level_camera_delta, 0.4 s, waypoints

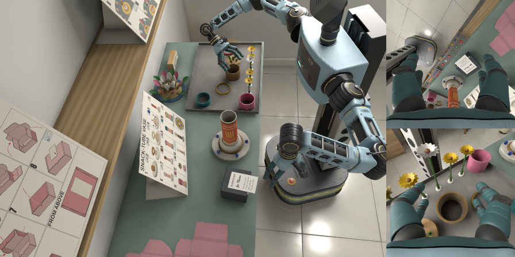R 42 1252 1280, 58 56 -59, -71 0 -70, 92, tips 18 -54 131, 19 54 131, -19 54 131, -19 -54 131. L 174 1064 529, 0 100 0, -89 0 -46, 112, tips 19 66 131, 19 -66 131, -19 -66 131, -19 66 131. Base. Camera 1362, -11 81 57, 99 14 0

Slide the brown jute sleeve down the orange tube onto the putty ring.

R499540497500500500499t500500500i500500500m500500500r500500500 L500500500 B500500500
